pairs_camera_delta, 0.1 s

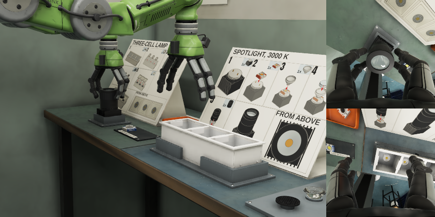R 58 -46 1184, 0 97 24, 73 17 -66, 126, tips 18 -74 147, 18 74 147, -18 74 147, -18 -74 147. L -181 -48 1502, -1 98 20, 92 9 -39, 62, tips 18 39 147, 18 -39 146, -18 -38 146, -18 38 147. Camera 346, 1 -98 -20

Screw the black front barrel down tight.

L: position x=+0 y=+0 z=+0 rotation rx=-0.1 ry=+2.3 rz=+0.5 grip=-9 thumb thumb_x=+0 thumb_y=-5 thumb_z=+0 index index_x=+0 index_y=+5 index_z=+0 middle middle_x=+0 middle_y=+5 middle_z=+0 ring ring_x=+0 ring_y=-5 ring_z=+0
